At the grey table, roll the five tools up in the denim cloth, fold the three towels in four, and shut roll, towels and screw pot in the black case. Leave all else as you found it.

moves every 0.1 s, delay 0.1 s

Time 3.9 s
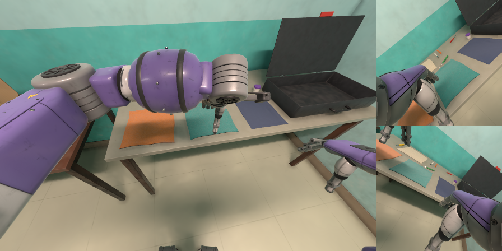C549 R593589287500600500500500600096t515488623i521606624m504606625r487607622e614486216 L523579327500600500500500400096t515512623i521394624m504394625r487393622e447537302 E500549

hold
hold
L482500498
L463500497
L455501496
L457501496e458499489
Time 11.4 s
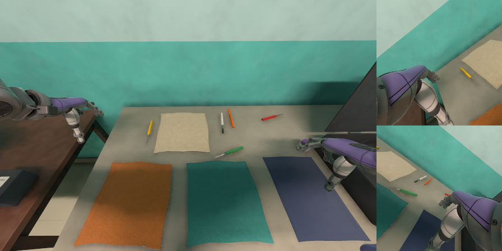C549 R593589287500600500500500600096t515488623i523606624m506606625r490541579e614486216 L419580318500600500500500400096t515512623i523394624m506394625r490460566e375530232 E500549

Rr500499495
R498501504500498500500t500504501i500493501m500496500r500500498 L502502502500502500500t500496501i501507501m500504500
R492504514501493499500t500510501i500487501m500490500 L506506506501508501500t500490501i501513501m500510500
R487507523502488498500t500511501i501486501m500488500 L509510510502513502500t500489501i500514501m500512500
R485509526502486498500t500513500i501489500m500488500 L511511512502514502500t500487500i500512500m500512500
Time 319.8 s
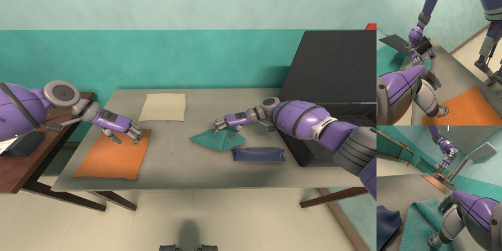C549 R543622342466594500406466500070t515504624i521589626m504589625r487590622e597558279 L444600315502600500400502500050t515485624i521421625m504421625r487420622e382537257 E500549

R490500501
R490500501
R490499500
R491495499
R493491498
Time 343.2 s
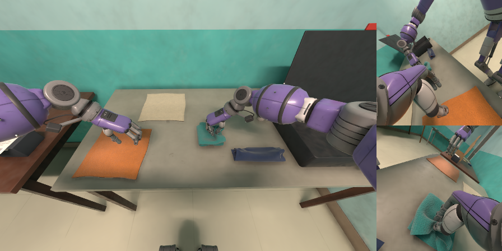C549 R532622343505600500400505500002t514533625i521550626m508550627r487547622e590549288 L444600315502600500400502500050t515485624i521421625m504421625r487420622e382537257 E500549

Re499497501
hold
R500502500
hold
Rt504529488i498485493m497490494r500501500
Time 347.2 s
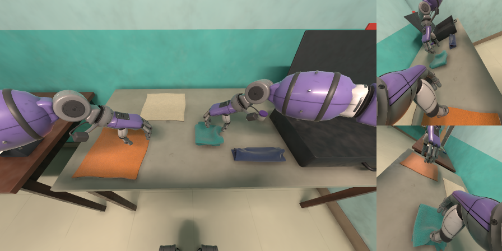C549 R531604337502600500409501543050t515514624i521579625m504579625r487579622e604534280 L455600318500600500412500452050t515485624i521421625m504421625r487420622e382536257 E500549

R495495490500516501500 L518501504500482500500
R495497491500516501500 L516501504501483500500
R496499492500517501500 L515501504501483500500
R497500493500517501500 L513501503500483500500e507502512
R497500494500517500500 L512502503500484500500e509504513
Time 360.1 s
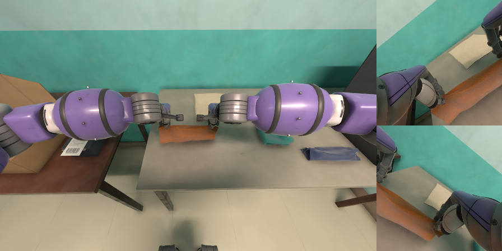C549 R526600336500600508500492600001t514535624i521551626m504552626r487547622e597540285 L479600336500600508500508400002t514465625i521447626m504449625r487453622e407548285 E500549

R502503478503500500500 L501503479503500500500
R502503478503500500500m501490495 L501504478503500500500
R501504479503500500500 L501504479503500501500e498504497
R501505480503500500500 L501504480503500501500e499504498
R501506481504500500500 L501505482504500500500e499507497
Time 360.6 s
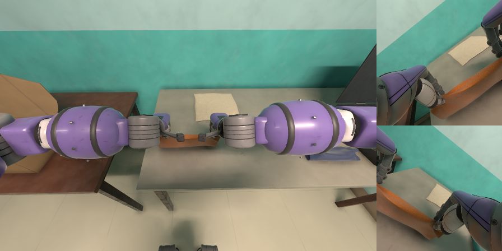C549 R526602325500599514500486599001t514535624i521551626m504552626r487547622e600542282 L480602325500599514500514401002t514465625i521447626m504449626r487453622e405551282 E500549

R501507483505500500500 L501508482504500500500e499510496
R501509484504500500500 L501509483505500500500e501510496
R501510484504500500500 L502510484505500500500
R501512484504500500500 L502511485504500500500
R501511486505500500500e499511497 L501511486504500500500
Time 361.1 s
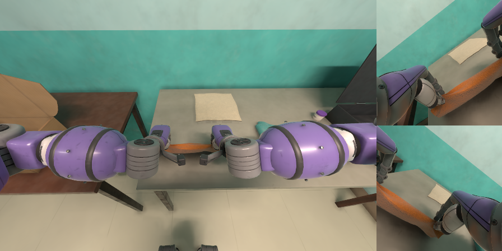C549 R527606316500597522500478597001t514536624i521551626m504552626r487547622e601548279 L481606316500597523500523403002t514464625i521447626m504448626r487453622e405556280 E500549

R501512486505500499500e498510499 L500512486505500500500
R501512487504500500500 L500512486505500500500
R501512488504500500500 L501512487504500500500
R501512488504500500500 L501512489504500500500
R500512489504500500500 L500512490504500501500
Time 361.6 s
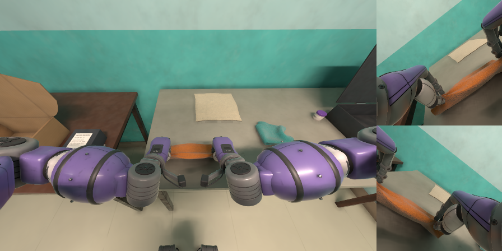C549 R527612309500595531500469595001t514536624i521551626m504552626r487547622e601554278 L481612309500595531500531405002t514464625i521446626m504448626r487453622e406563277 E500549

R500512490504500500500 L500512490504500500500
R501512491504500500500 L500512491504500500500
R501512491504500500500 L500512491504500500500e504508497
R500510492503500500500 L500510492503500500500
R500509493503500500500 L500509493503500500500t504469486
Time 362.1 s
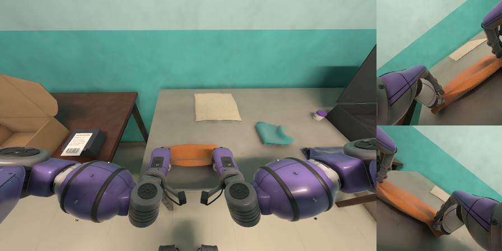C549 R528619304500593538500462593001t514536624i521551626m504552626r487547622e600561275 L481618304500593538500538407002t514464625i521446627m504448626r487453622e407568274 E500549

R500509493 L500509493
R500508493501500500500 L500508493501500500500
R500507494501500500500e496505500 L500508494501500500500
R500507495502500500500 L500507495502500500500
R500507495 L500507495
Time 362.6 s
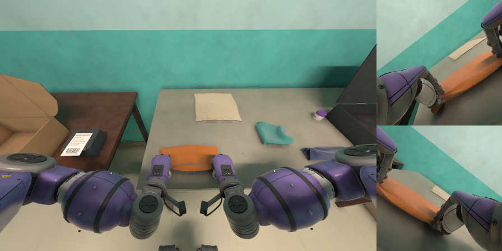C549 R527623301500591541500459591001t514536624i521551626m504552626r487547622e598565274 L481623301500591541500541409002t514464625i521446627m504448626r487452622e408572272 E500549

R500506495501500500500e500507494 L500506495501500500500
Re501505495
hold
hold
hold
Lm501510495
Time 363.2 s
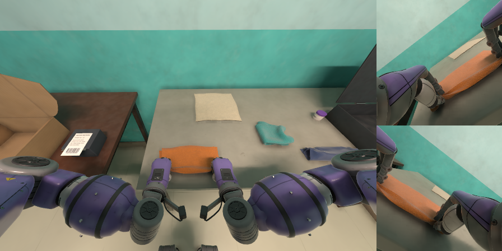C549 R528625300500591542500458591001t514536624i521551626m504552626r487547622e598568272 L481625299500591542500542409002t514464625i521446627m504448626r487452622e409574271 E500549

Rt503521491i499489495m500496496r500505501 L500499500t503478491i499513494m500504496r500496500
R500499500t501505498i500504499m500506499r499514501 Lt502495497i500499498m500494498r500491500
R500498500t501493500i500513500m500512500r499516500 L500498500t501508499i500490499m500488499r500480501
R501497500t501490500i500516500m501513500r501511499 L500497500t501511501i500487500m501488500r501486499
R500496500t500489501i500512499r501508499 L500497500t500512501i500489499m500491500r501490499
Rt500495501i500504500m500504500 L500498500t500505500i500496499m500497500r500497499
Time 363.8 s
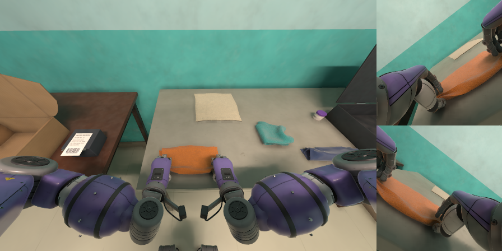C549 R528624300500591542500458591020t515530624i521565626m504565625r487563622e598568272 L481624299500591542500542409021t515471624i521434626m504435625r488435622e409574271 E500549

Rt500499500 Lt500501500
R500500500m500499500 Lt500499500i500502500
Ri500499500m500499500
hold
Re505508488
Re509516476
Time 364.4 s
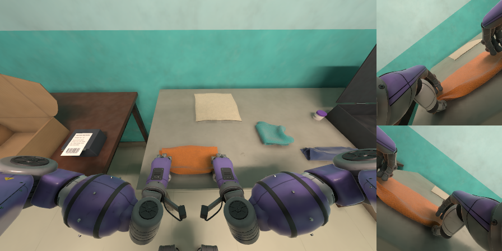C549 R527623300500591542500458591024t515527624i521567626m504566625r488567621e598567272 L481623299500591542500542409025t515473624i521434625m504433625r487433622e409574271 E500549

Re510518472
Re508517471
Re506516471
Re504516471
Re502516472
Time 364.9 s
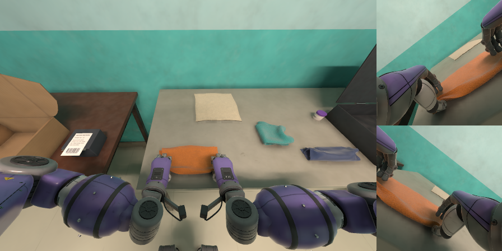C549 R528623300500591542500458591024t515527624i521566626m504566625r488567621e602576258 L481623299500591542500542409025t515473624i521434625m504433625r487433622e409573271 E500549

Re501515471
Re499514471
Re497515470
Re495515470
Re494514470
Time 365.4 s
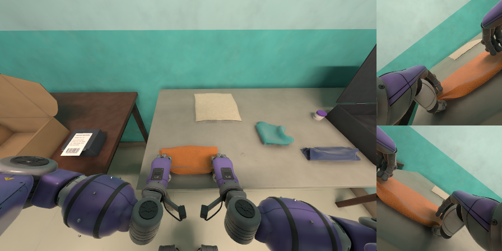C549 R528623300500591542500458591024t515527624i521566626m504566625r488567621e602584242 L481623299500591542500542409025t515473624i521434625m504433625r487433622e409573271 E500549

Re491513469
R500499500t500496500i500504500m500504500r500504500e491511473 L500498500t500504500i500495500m500496500r500496500
R500494501t500490500i500510500m500510500r500510500e495506486 L500494501t500510500i500489500m500490500r500490500
R500490501t500487500i500513500m500513500r500512500 L500490502t500513500i500487500m500487500r500489500
R500489503500499500500m500510500r500510500 L500489503r500491500
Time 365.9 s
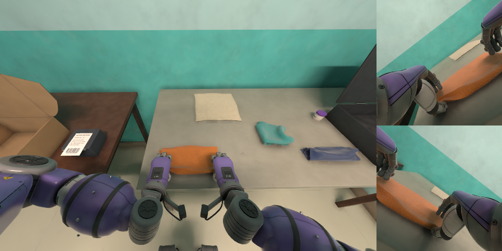C549 R528622300500591542500458591037t515521624i521573626m504573625r488573621e599590229 L481621300500591542500542409038t515479624i521426625m504427625r487426622e409573272 E500549

R500491505499497499500 L500491503498503501500
R500493509496491498500 L500493505495509502500e488480505
R500494513493486498500 L500494507494514502500e483472504
R499494518492484498500 L500494508493516502500
R499494521492484497500 L500495507492516503500
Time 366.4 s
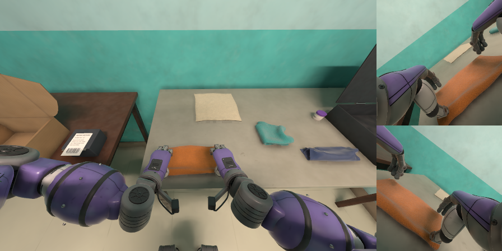C549 R527618304496594535485465592052t515514624i521580626m504580625r488581621e603586235 L481617302503593535485535408052t515487624i521420625m504420625r487420622e404565273 E500549

R499495523492484497500 L501495507492516503500
R499495524492484498500 L502495508492516502500
R498495525492484498500 L502496509491516502500
R497497522492484498500 L502497507492516502500e493473503
R498498518492484498500 L502497506492516502500
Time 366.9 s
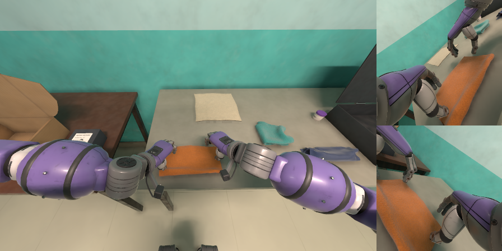C549 R526615317493598519456480587052t515513624i521580626m504580625r488581621e608575250 L482615306506598519456520412052t515487624i521420625m504419625r487420622e396551273 E500549

R498498513493484498500 L503497505493516502500
R496498507495484498500 L504498503495516502500
R495499503496483498500 L505499501496517502500
R494500501498482498500 L506500499498518502500
R492500501499482499500 L508500499499518502500
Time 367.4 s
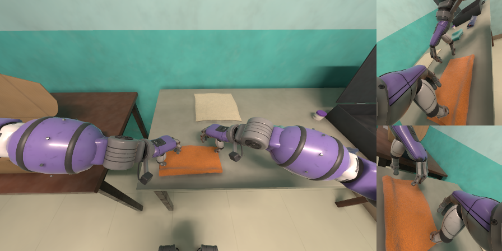C549 R524615321494600507430491570052t515513624i521580626m504580625r488581621e608567260 L484614307506600507430509429052t515487624i521420625m504419625r487420622e395539276 E500549

R489500501499482499500 L510500498499518502500
R487499501499482498500 L512500497499517502500e516479517
R486500500499483498500 L513500496499517501500
R485500500499483498500e488496518 L514499496499518501500
R483500501499483499500e486496519 L515500495499517502500
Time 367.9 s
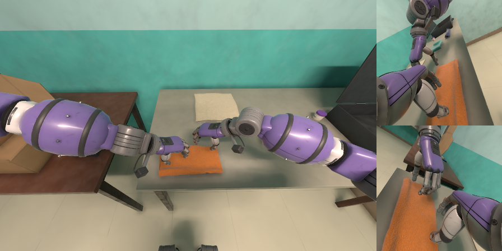C549 R518615321496600503410494543052t515513624i521580626m504580625r488581621e604565268 L490615305505600504410506456052t515487624i521420625m504419625r487420622e402529283 E500549

R481499501499482499500 L517500494499518502500
R481500500499482498500 L519500492499518502500
R480500500499482498500 L519500492499518502500
R479500500499482498500 L520500491499518502500
R482499500500484499500 L517499492499515502500
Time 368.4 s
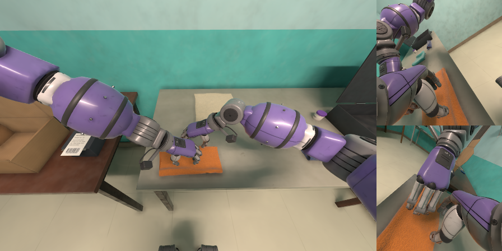C549 R507614321498600500401498511052t515513624i521580626m504580625r488581621e594564278 L500615301502600501401502489052t515487624i521420625m504419625r487420622e420516294 E500549

R490500500 L509500495499508501500
R497500500500498500500
hold
hold
R498509500 L500509500
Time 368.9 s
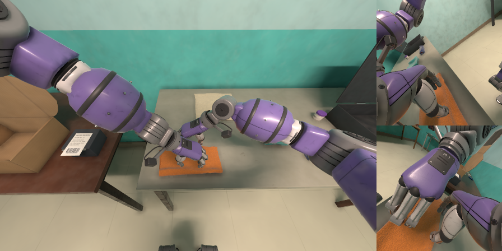C549 R504614321499600500400499500052t515513624i521580626m504580625r488581621e589564282 L504614299501600500400501500052t515487624i521420625m504419625r487420622e432509297 E500549

R496518499 L500518500
R495520499 L499519500
R496516499 L499515501
R499513499 L500512500
R500510499 L500510500
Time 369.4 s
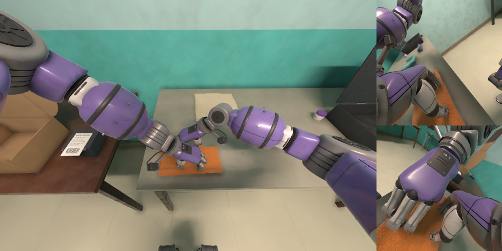C549 R502622321499600500400499500052t515513624i521580626m504580625r488581621e586568281 L503622299501600500400501500052t515487624i521420625m504419625r487420622e431517298 E500549

R500508500 L500509500
R500507500 L500507500
R500505500 L500505500
R500504500 L500504500
hold
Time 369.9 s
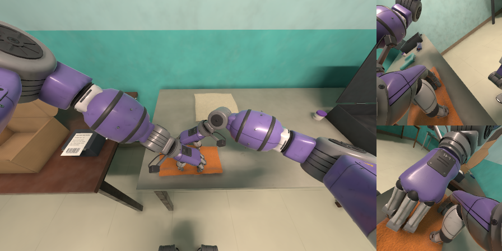C549 R502626321498600500400498500052t515513624i521580626m504580625r488581621e586570281 L503626299501600500400501499052t515487624i521420625m504420625r487420622e431522299 E500549

Li501499501
Lm500500501
Rt500500501i500501500
hold
Rt500505500i500495500m500495500r500495500 Lt500495500i500505500m500505500r500505500
hold
R500503500i500495500m500495500r500495500 Lt500495500i500505500m500505500r500505500
Rt500505500i500495500m500495500r500495500 Lt500495500i500506500m500505500r500506500
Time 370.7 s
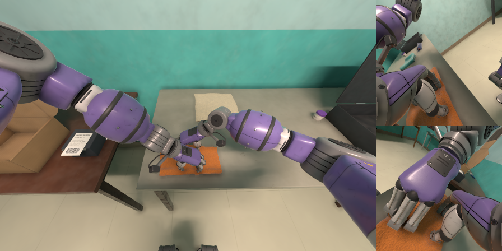C549 R502626321499600500400499500046t515515624i521576626m504576625r488577621e585570281 L503626300501600500400501499046t515485624i520424626m504424625r487424622e430522299 E500549

Ri500495500m500495500r500495500 Li501506500m500505500r500506500
Ri500495500m500495500r500495500 Lt500496500i501506500m500505500r500506500
Rt499505500i500494500m500495500r500495500 Lt500495500i500506500m500505500r500506500
Rt499505500i500494500m500495500r500496500 Li500506500m500505500r500506500
Rt499505500i500494500m500495500r500496500 Lt500495500i500507500m500505500r500506500
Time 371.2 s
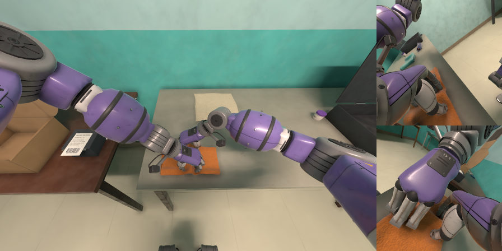C549 R502626321499600500400499500036t516519625i521569626m504569625r488569621e585570281 L504626300501600500400501500035t515481624i521431626m504431625r487433622e431522299 E500549

Rt500506500i500494500m500495500r500496500 Lt500495500i500507500m500505500r500506500
Rt500506500i500494500m500495500r500496500 Lt500494500i500507500m499505500r500506500
Rt499506500i500494500m500495500r500496500 Lt500494500i500507499m499505500r500506499
Rt499507500i500493500m500495500r500496500 Lt501493500i500508499m500505500r500507499
Rt499507499i500493499m500495500r500496500 Lt501493499i500507499m500505500r500506500
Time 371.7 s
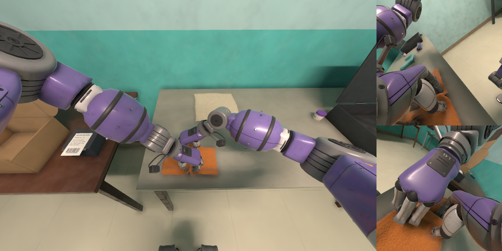C549 R502626321499600500400499500022t516524625i521561626m504561625r488563621e585570281 L504626300501600500400501500022t514476625i521440626m504438625r487441622e431522299 E500549

Rt499507499i500492499m500495500r500496500 Lt501492499i500506499m500505500r500505500
Rt500507499i500493499m500495500r500495500 Lt500492499i500506500m500505500r500506500
Ri500494500m500495500r500495500 Lm500505500r501506499
Rt500502500i500493499m500495500r500495500 Lt500498500i500506499m500505500r501506499
Ri500498499m500494500r500495500 Li500507498m500505500
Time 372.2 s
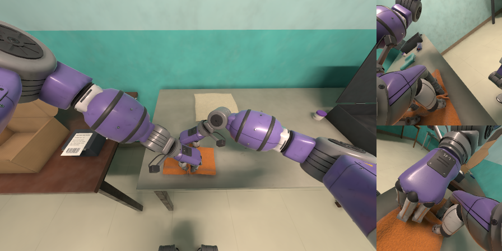C549 R501626321498600500400498500011t516529625i521555627m504554626r488556621e585570281 L504626300501600500400501500010t514471625i521447626m504445626r487449622e431522299 E500549

Rm500494500r500495500 Li500503499m500506499
Rm500494499r500495500 Lm500506499
Rt500514497i499491498m500497498r500495500 Lt501489498i500504499m500502499
Rt501524493i499485495m500494496 Lt502478494i499511496m501504497r500502500
Rt503533487i498480491m501491494 Lt503468489i499517493m501507496
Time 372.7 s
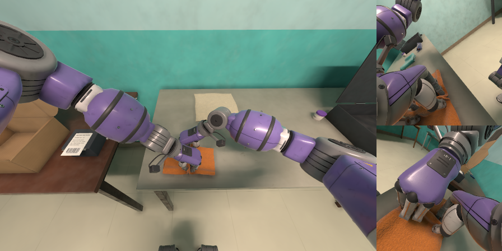C549 R501626321498600500400498500008t516529625i521553626m504551626r487548622e585570281 L504626300501600500400501500008t514472625i521449626m504449626r488451622e431522299 E500549

Rt503533487i498480491 Lt504467487i498519492m501509496
Lt504468487m501509496
L500503500t505467487i500518492
Ri498480491m500490495 Lm500509496
R500504501 Li497518491m500510495
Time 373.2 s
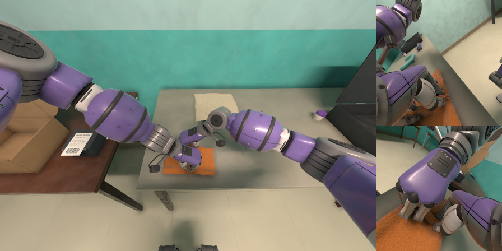C549 R501626321498600500400498500005t516531625i521552626m504551626r488547622e585570281 L504626300501600500400501500004t515469625i521451625m505450625r487452622e431522299 E500549

Rt503532487m501489495 Lt504466486
Rt503533487 L500504499
Ri497480491
R500504500
L500503498
R500504500t502534486m501489494
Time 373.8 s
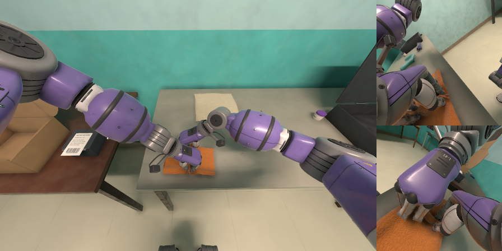C549 R501626321498600500400498500005t516531625i522550626m504550626r488547622e585570281 L504626300501600501400501500003t515469625i522450625m506451626r487452622e431522299 E500549

L501503499
hold
R500504500
hold
Ri496481491
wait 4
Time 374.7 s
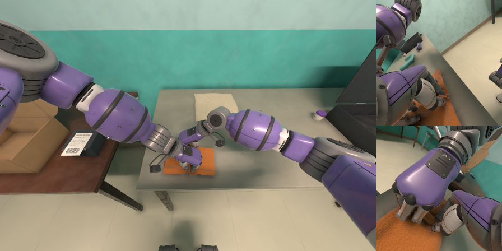C549 R501626321499600500400499500004t517530625i522550626m508550626r488547622e585570281 L504626300501600500400501500003t515469625i522450625m506451625r487452622e431522299 E500549

R501500500 L500499498
R501496500 L500495498
R500492500 L500492499
R500488500 L500489499
R500487500 L500487499
R500486501 L500486500
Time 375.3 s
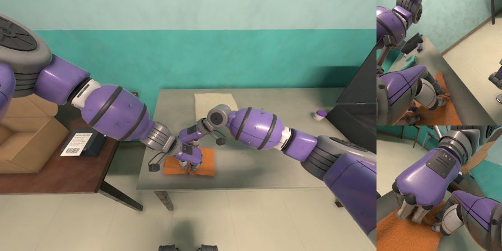C549 R501622321499600500400499500004t517530625i522550626m508550626r488547622e586568281 L504622299501600500400501500003t515468625i522450626m506450626r487452622e431518298 E500549

R500483502e502489505 L500484501
R500482502 L500483501
R500483502 L500483501
R500484503 L500484502
R499485503 L499485502
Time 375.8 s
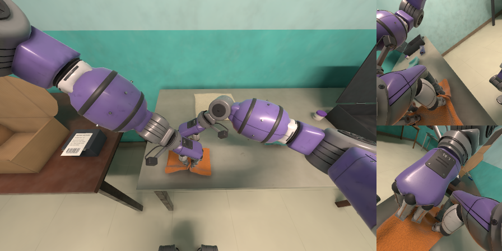C549 R501614321499600500400499500004t517530625i522550626m508550626r488547622e587564283 L504613300501600500400501500003t515468625i522450626m506450626r487452622e433508296 E500549

R499484504 L499484503e499486495
R499483504 L499484503e496487494
R498482504 L497481504e495484492
R496481504 L495478504e492482490
R493479505 L493478504e489483489
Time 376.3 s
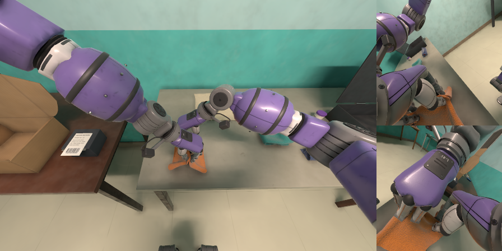C549 R500605323499600500400499500004t517530625i522550626m508550626r488547622e587560285 L503605301501600500400501500003t515468625i522450626m506450626r487452622e433500293 E500549

R489482505 L489482504e487489490
R486484505 L486485504e483492490
R484489504 L484489504e482498491
R482494503 L482493503e478502491
R480495503 L480496502e474505490
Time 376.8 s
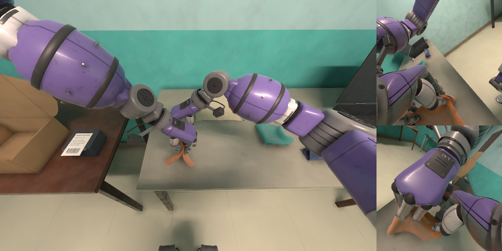C549 R494595325498600500400498500004t517530625i522550626m508550626r488547622e581556290 L497595304501600500400501500003t515468625i522450626m506450626r487452622e425494288 E500549

R483497502 L483498502e480504492
R492500501 L491500500e491502496
R499499501500500500500
R501500500
hold
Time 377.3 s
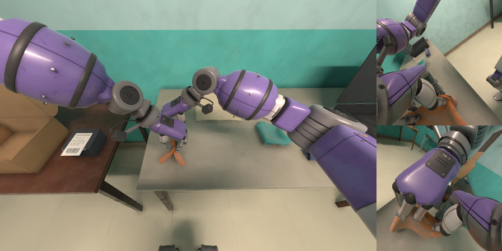C549 R488594326499600500400499500004t517530625i522550626m508550626r488547622e576556293 L490594305501600500400501500003t515468625i522450626m506450626r487452622e417496284 E500549

L500500500
hold
hold
hold
hold
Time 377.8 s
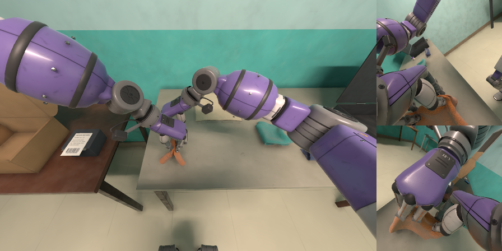C549 R487594326499600500400499500004t517530625i522550626m508550626r488547622e576556293 L491594305501600500400501500003t515468625i522450626m506450626r487452622e417495284 E500549

hold
hold
hold
hold
hold
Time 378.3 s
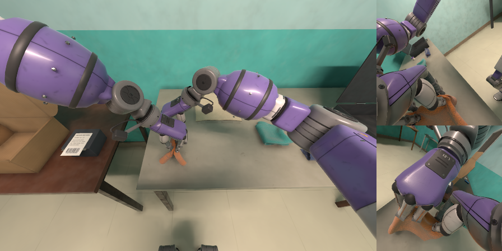C549 R488594326499600500400499500004t517530625i522550626m508550626r488547622e576556293 L491594305501600500400501500003t515468625i522450626m506450626r487452622e417495284 E500549

hold
hold
hold
hold
hold
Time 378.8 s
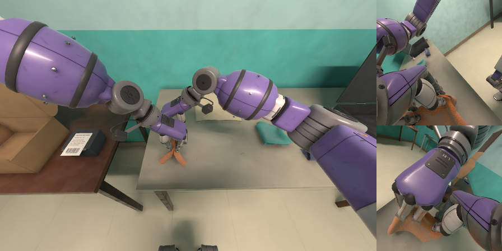C549 R488594326499600500400499500004t517530625i522550626m508550626r488547622e576556293 L491594305501600500400501500003t515468625i522450626m506450626r487452622e417496284 E500549

hold
hold
hold
hold
hold
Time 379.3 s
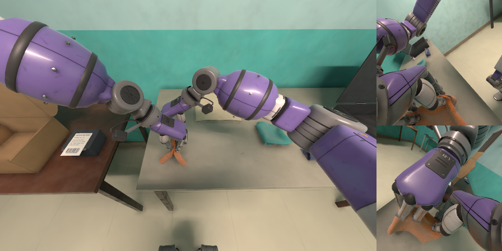C549 R488594326499600500400499500004t517530625i522550626m508550626r488547622e576556293 L491594305501600500400501500003t515468625i522450626m506450626r487452622e417496284 E500549

hold
hold
hold
hold
hold
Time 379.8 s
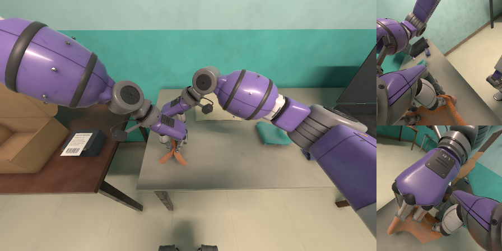C549 R488594326499600500400499500004t517530625i522550626m508550626r488547622e576556293 L491594305501600500400501500003t515468625i522450626m506450626r487452622e417496284 E500549

R501497501500500506500 L502497500500500507500e513489501
R503495501500500513500 L503495500500500513500e528479502
R505495500500500516500 L505494500500500516500e537475502
R505496500500500516500 L505495499500500516500e540476500
R505497500500500516500 L504496500500500516500e542479499
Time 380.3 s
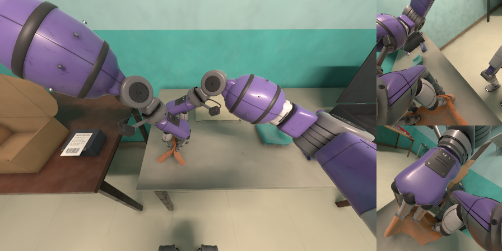C549 R488592326484599500401484500004t517531625i522550626m508550626r488547622e580560289 L491592305485599500401485500003t515469625i522450625m506451625r487452622e427489285 E500549

R505498500500500516500 L504498500500500516500e540484499
R505499501500500517500 L506499500500500516500e539489500
R505502501500500516500 L506501500500500516500e536495501
R506502500500500516500 L506501500500500516500e534498501
R506502500500500516500 L506501499500500516500e533501501
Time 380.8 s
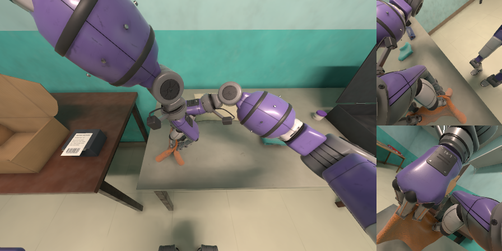C549 R489591326455589500411455500004t517532625i522551626m509551627r488547622e586569281 L493591305457590500410457500003t515469625i522451625m506451625r487452622e448482285 E500549

R506502500500500516500 L507501499500500516500e531506503
R507503500500499516500 L507502500500500516500e528509504
R507503500500499516500 L507503500500500516500e527512505
R506503501500500515500i496479490 L507503500500500515500e525513505
R504502500500500509500 L504501500501500509500e515507502
